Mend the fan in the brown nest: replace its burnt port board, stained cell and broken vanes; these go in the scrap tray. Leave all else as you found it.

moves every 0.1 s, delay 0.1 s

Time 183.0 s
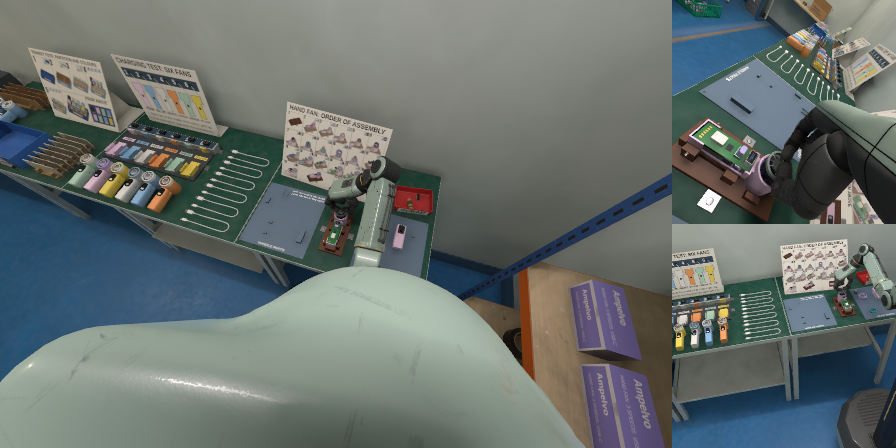C560 R503693375500600500405500531000t522545628i525566630m508553577r486550569e513655289 E519560

R518500504502501498500
R530499506503501497500
R540498509504500496500
R546498510505500496500
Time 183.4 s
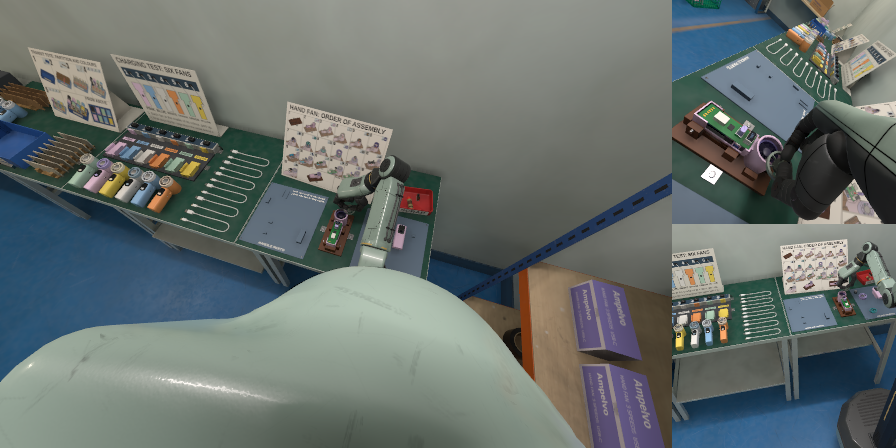C560 R513692377504600504405502532000t522545628i525566630m508554576r486551567e516654290 E519560

R549498511505501495500
R549499511505501495500
R548499511505501495500
R548501510505501494500
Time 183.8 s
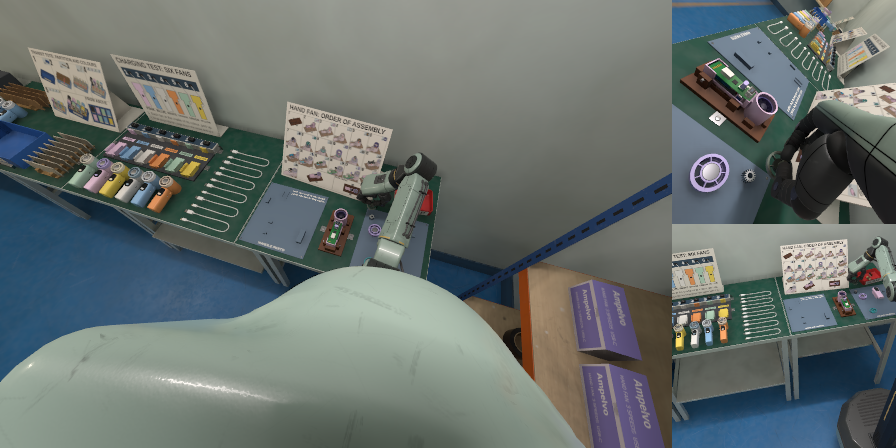C560 R535692382510599511406506533000t522545628i525566630m508554575r486551567e524651294 E519560

R549501510505501494500
R549501511505501494500
R548502511505501494500
R548504511505500494500
